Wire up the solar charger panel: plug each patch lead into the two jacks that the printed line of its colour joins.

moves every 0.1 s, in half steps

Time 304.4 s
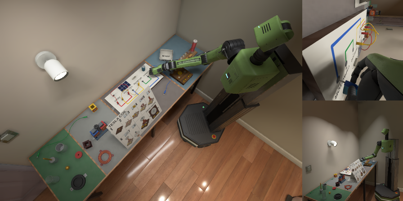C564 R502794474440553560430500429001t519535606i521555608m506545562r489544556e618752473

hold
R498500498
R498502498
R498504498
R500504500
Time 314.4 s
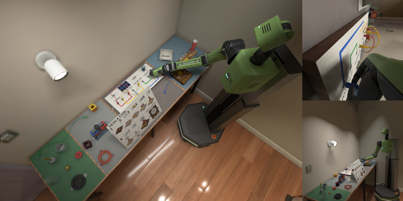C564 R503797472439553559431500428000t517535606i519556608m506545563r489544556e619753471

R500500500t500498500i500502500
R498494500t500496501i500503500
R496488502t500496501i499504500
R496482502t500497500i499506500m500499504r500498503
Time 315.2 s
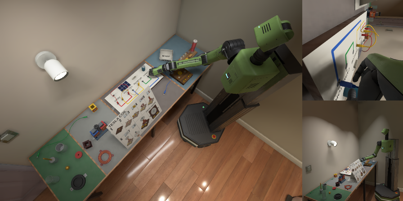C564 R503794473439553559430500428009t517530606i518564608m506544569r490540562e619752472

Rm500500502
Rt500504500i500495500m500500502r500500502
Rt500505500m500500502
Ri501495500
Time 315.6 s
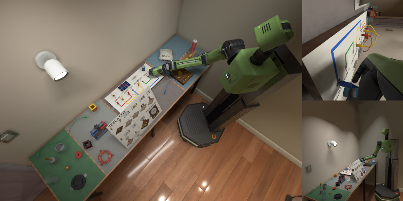C564 R503794473439553559430500428004t517533606i518560608m506544573r490540566e619752472

Ri501494500
Rt501497500i501494500
Rt500496500i500494499
Rt500501499i500497498
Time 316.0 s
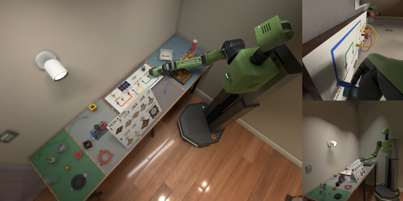C564 R503794472439553559430500428002t518532606i519554608m506543574r490540566e619752472

Rt501509496i502494495m500500497r500500497
Rt501510496i502493495
Rm500500497r500500497
Rt501510495i501489494m500500497r500500497
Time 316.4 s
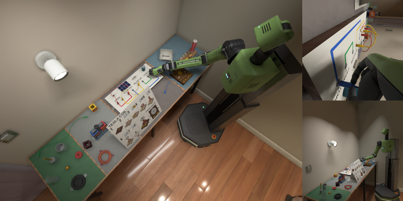C564 R503794472439553559430500428000t518534606i521555608m506543571r490540563e619752472

Rt501512494i501487492m500500497r500500497
Ri501488493m500500497r500500497
Rt502510495i502490494m500500497r500501497
Rt502509495i502491494m500500497
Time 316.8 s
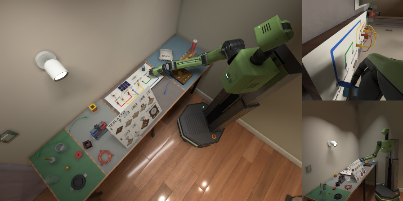C564 R503794472439553559430500428000t518534607i520554608m506544567r490541559e619752472

Rt501512493i501488492m500500497r500501497
R502506502t501515492i500485490m500500497
R504510503t502518490i500484489m500501498r500501498
R504512503t503516491i502485491
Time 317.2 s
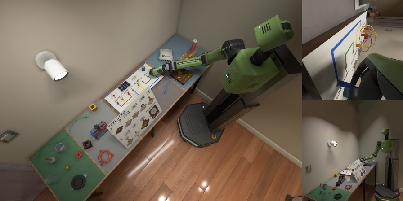C564 R503794472439553559430499428000t516535607i519554608m506544563r490542556e619752472

R504514503t504518489i503484489m500501499r500501499
R504518503t504520488i504482488
R505522505t505521486i505480486
R505526507t505521486
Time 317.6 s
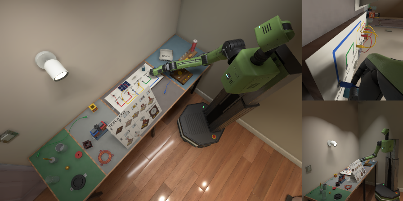C564 R503795472438552559431499428000t515535607i519554608m506545563r490543555e619752472

R505528509502500498500
hold
hold
R507518505
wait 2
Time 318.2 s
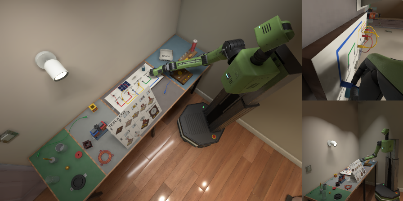C564 R503796472437552558431499427000t514536606i519554608m506545563r490543555e619753471

R507520505
R507522505
hold
R505520505
R504512503
R502502502500502496500
R502500502
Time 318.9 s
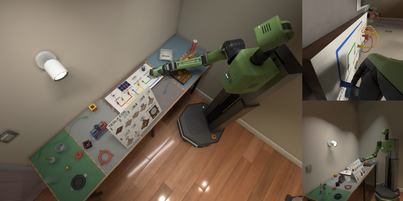C564 R503796472438553559431499428000t514536607i519554608m506545563r490543555e619753471

R502500502
R504500502t505522486i505480485
hold
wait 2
R502502500t504519487i504482486m500500501r500500501
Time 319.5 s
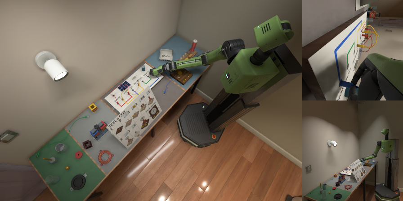C564 R503795473439553559431499428000t516536607i519554609m506545563r490543555e619752472

R500502500t503508493i502493493m500500504r500498505
Rt501496499i499508498m500499508r500497507
R502500498t501492499i498513499m500499509r500499505
R507496493t501491500i498514501m500498505r500499506
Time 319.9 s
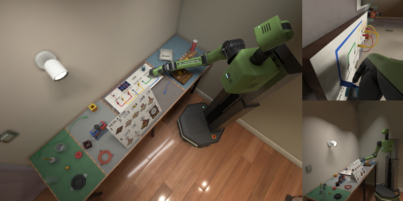C564 R503795472439553559430500428007t517531606i518563607m507544571r490541562e619752472

R512490486500498498500t501493501i499508501m500499503
R520482481i500502500m500500502
R524472479500498498500t500499500i500499500
R524460479
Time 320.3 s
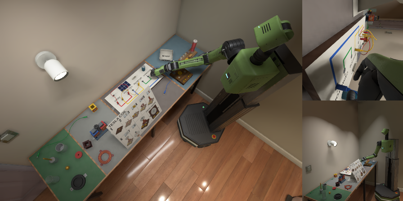C564 R508791469439554558431501427014t518526606i517568608m506543574r490540566e623752473

R522450479
R518452482498500500500
R514460484
R509478491500500500500
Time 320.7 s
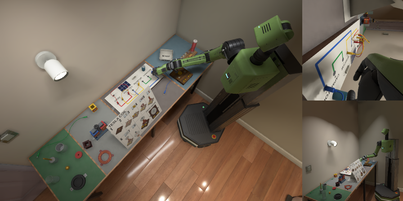C564 R511782465439555557432500427014t518526606i517567608m507543574r490540566e625750477

hold
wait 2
R500500500
R504500498500500500500
R514498486500498498500
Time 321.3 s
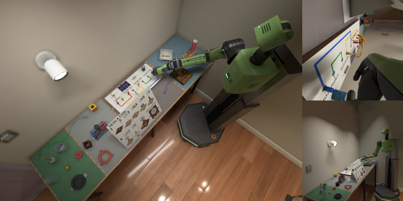C564 R511782465439555557432500427014t518526606i517567608m507543574r490540566e626750477

R529494470498498496500
R545490454495496495500
R556488447491498493500
R551496454481504494500
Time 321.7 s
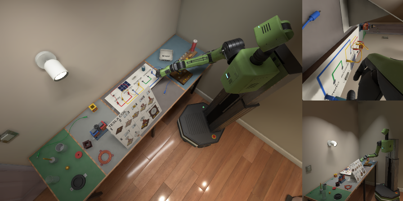C564 R520780457440559554433500425014t518526606i517567608m507543574r490540566e632751476

R536504463471512493500
R523512473465518494500
R515514478465520494500
R512516482467520496500
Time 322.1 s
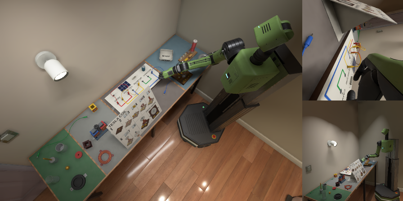C564 R526782450448572545425487435014t518526606i517567608m507543574r490540566e635752473

R512516482467520496500
R512516482467520494500
R512516482467520494500
R512514482467520496500
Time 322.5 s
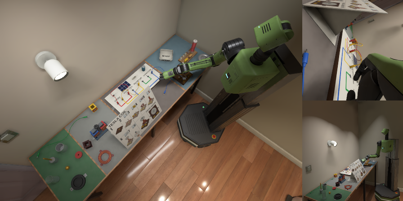C564 R528786446457584534416477451014t518526606i517567608m507543574r490540566e637754470

R512514482467520494500
R512514482467522494500
R512514482467522494500
R512514484469522494500
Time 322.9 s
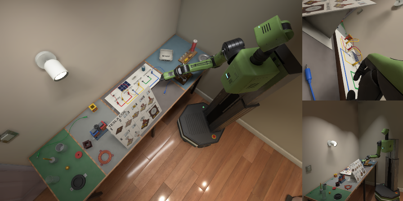C564 R531789442464592519409471471014t518526606i517567608m507543574r490540566e639755468

R512514484469522494500
R512514482469522494500
R512512482469522494500
R512512482469522494500
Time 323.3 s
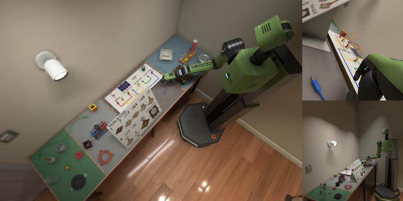C564 R534792438470596503405471492014t518526606i517567608m507543574r490540566e640756465

R512514484469522494500
R510514485469524494500
R510514485471524493500
R510514485471524491500
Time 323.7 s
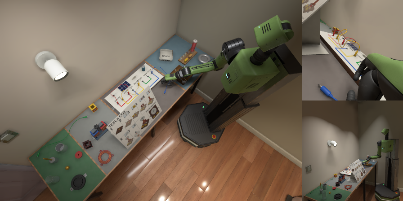C564 R536795434474596486404476514014t518526606i517567608m507543574r490540566e642756462

R512514486471524491500
R512514486471524491500
R512516486471524493500
R511514489473524493500
